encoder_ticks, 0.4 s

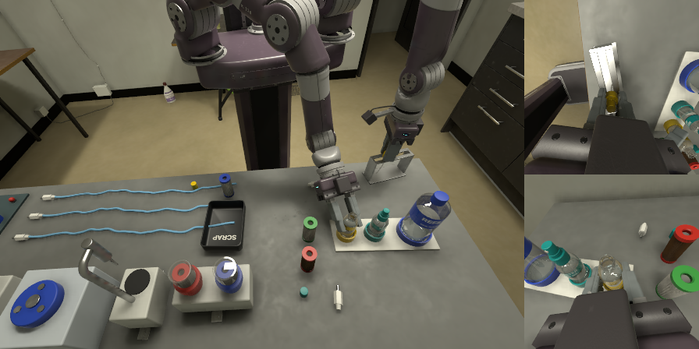R joints -42 61 41 64 43 -47 -12, 534 86 55, 84 8 -54, 11 -99 2, 34. L joints 14 27 45 98 1 10 57, 371 266 97, 1 0 -100, 95 -32 1, 21. Torso joints 798. Base. Camera 793 -141 596, -66 7 -75, 19 98 -7
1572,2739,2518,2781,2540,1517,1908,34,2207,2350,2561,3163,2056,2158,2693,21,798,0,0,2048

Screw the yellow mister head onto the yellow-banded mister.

1572,2739,2518,2781,2540,1518,1908,24,2203,2271,2527,3211,2049,2223,2711,0,799,0,0,2048
